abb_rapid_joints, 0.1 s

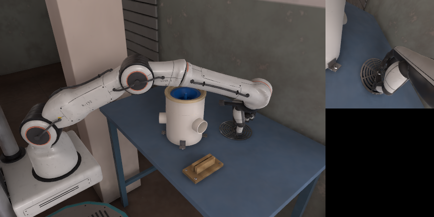R joints 31 57 52 19 78 -114, 762 -257 10, 2 2 -100, 71 70 3, 14, tips 24 41 154, 25 92 156, 9 62 105, -14 57 94, -30 55 85. Torso joints 418. Base. Camera -14 -768 664, 50 69 -53, 80 -60 -2
MoveAbsJ [31.1,57.2,52.0,19.3,78.3,-113.8], vmax, fine, tool0;
g_MoveTo 14.1;
Set_thumb [24.4,41.3,154.4];
Set_index [24.6,91.8,156.3];
Set_middle [8.6,61.6,105.3];
Set_ring [-13.9,56.9,94.0];
Set_little [-30.0,55.5,85.0];
Set_torso [417.5];
Set_base [0.0,0.0,0.0];

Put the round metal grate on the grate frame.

MoveAbsJ [31.1,57.4,52.4,19.6,77.8,-114.0], vmax, fine, tool0;
Set_thumb [24.7,41.7,154.5];
Set_index [24.7,91.4,156.1];
Set_middle [8.4,61.7,106.2];
Set_little [-30.4,55.5,85.2];
Set_base [-0.1,0.2,0.0];
